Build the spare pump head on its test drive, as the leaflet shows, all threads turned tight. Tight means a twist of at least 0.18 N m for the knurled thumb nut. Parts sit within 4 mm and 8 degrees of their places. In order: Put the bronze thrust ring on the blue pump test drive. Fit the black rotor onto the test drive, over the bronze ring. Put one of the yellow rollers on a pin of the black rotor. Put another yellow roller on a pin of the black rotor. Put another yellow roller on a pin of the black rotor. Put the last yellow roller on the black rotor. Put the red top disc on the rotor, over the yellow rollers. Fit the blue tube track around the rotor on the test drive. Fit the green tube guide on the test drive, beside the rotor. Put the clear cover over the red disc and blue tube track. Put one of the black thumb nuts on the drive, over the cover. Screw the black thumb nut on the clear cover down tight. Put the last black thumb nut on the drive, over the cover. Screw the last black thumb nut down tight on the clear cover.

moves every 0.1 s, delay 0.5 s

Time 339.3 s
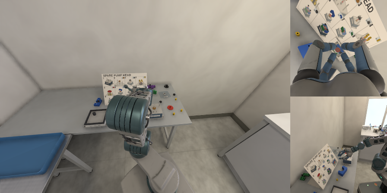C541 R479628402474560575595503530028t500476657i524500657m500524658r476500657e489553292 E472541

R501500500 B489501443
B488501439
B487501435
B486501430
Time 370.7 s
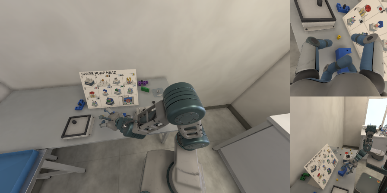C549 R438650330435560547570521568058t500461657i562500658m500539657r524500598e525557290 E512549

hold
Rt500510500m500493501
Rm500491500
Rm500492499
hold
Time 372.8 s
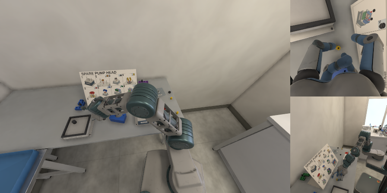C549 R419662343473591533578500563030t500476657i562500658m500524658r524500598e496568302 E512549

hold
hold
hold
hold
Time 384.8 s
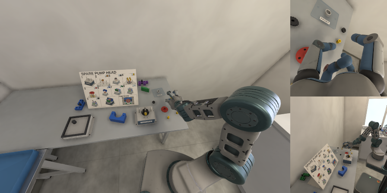C549 R558654375507563577600500491029t500476658i562500658m500524657r524500598e567556289 E512549

R501513508
R501508504
R500504501
hold
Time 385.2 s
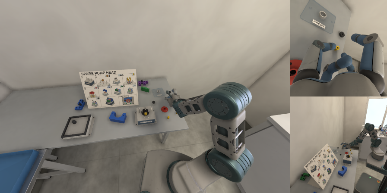C549 R559662387508558581599500490029t500476658i562500658m500524657r524500598e562564302 E512549

hold
hold
hold
hold
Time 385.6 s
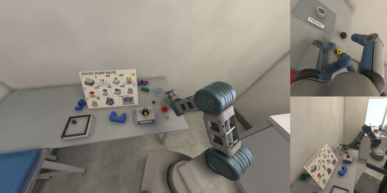C549 R559667390508558581599501490029t500476658i562500658m500524657r524500598e561567306 E512549

hold
Rt500508500m500495501
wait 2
Rm500494499
Rm500493498
Rm500492498
Rm500493498
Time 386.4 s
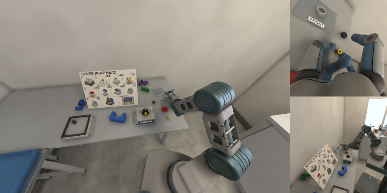C549 R559667390508558581600501490023t500480658i562500658m500522658r524500598e561567306 E512549

Rm500493498
Rt500503499m500492498
Rt500504498m500493497
Rt500506497
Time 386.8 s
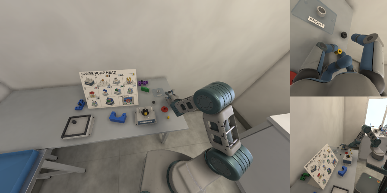C549 R559667390508558581600501490013t500484658i562500658m500516657r524500598e561567306 E512549

Rt500508496
R500499500
R500495498
R500489495
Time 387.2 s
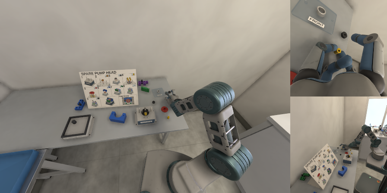C549 R559667390508558581600501490011t500482658i562500658m500512658r524500598e561567306 E512549

R498480490499498499500
R493472485497495498500
R484471480490486496500
R475474477484477494500
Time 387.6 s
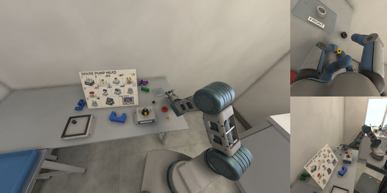C549 R559666390508558581600501490011t500484657i562500658m500514658r524500598e561566305 E512549

R469475476482470494500
R466475475484466495500
R466475475486464497500
R467475475489464500500
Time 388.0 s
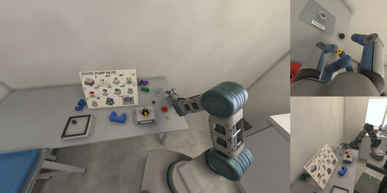C549 R556656383502563578600497500011t500484657i562500658m500514658r524500598e568557294 E512549

R468476476491464503500
R468478476494463505500
R468481476497463508500
R468483476499464510500
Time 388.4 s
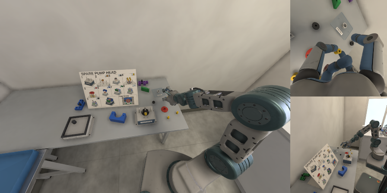C549 R541646372476579556589494546011t500484657i562500658m500514658r524500598e578551282 E512549

R468486476501465513500
R469490476503467515500
R472495479504471516500
R475498482504476515500
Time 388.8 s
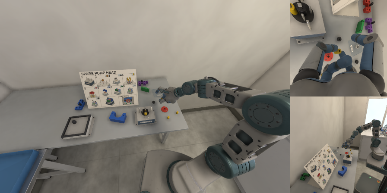C549 R528637362451581532558503581011t500484657i562500658m500514658r524500598e581551283 E512549

R481505487504483512500e500517525
R488511491503489509500e500514520
R495511494e500510512
R498509499500498502500e500506507
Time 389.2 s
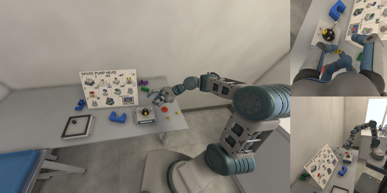C549 R514632351428570505512506599011t500484657i562500658m500514658r524500598e581555295 E512549

R499506500
R500502500
hold
hold
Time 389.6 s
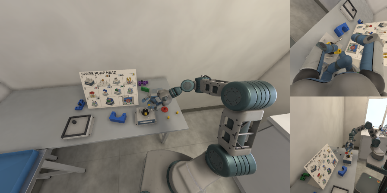C549 R507634345419558491489500599011t500484657i562500658m500514658r524500598e581561304 E512549

hold
hold
hold
R500501500500501500500
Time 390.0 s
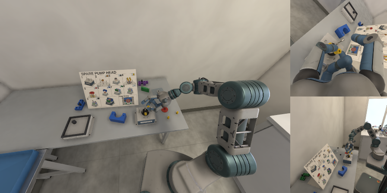C549 R507636345419557490488500599011t500484657i562500658m500514658r524500598e581561304 E512549

R500503498501501500500
R500504497502501501500
R500504498502501501500
R500505499
R500505499
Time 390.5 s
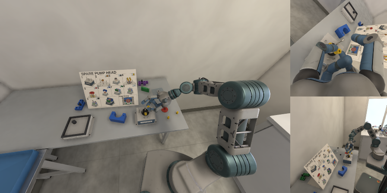C549 R507636345419557491489500599011t500484657i562500658m500514658r524500598e581561304 E512549

R500504500
R500503500
R500502500
R500501500
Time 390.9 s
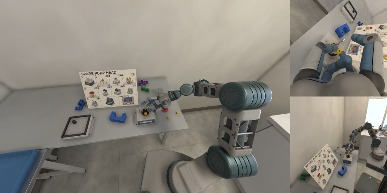C549 R507638344418557493490498599011t500484657i562500658m500514658r524500598e581561303 E512549

R500501500
R500502500
R500503500
R500504500
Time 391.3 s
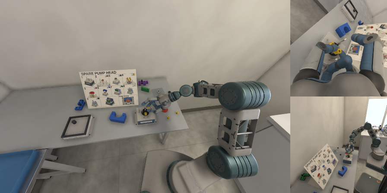C549 R507640344418557493490498599011t500484657i562500658m500514658r524500598e581562304 E512549

R500505500
R500505500
R500505500
R500506500
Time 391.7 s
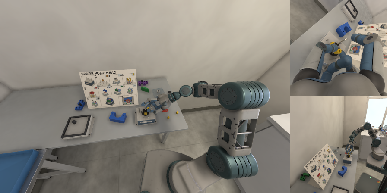C549 R507640344418557493490498599011t500484657i562500658m500514658r524500598e581562304 E512549

R500506500
R500505500
R500505500
R500505500
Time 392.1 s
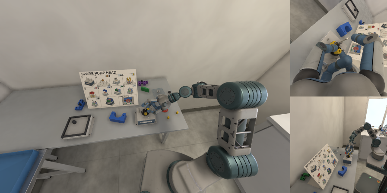C549 R507643344418557492490498599011t500484657i562500658m500514658r524500598e581563305 E512549

R500505500
hold
R500502500
hold
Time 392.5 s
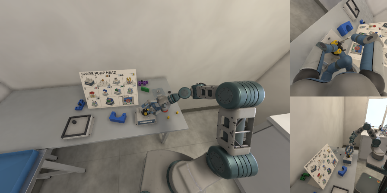C549 R507645344418557493490498599011t500484657i562500658m500514658r524500598e581564307 E512549

R500502500
hold
hold
Rt500492499m500505500
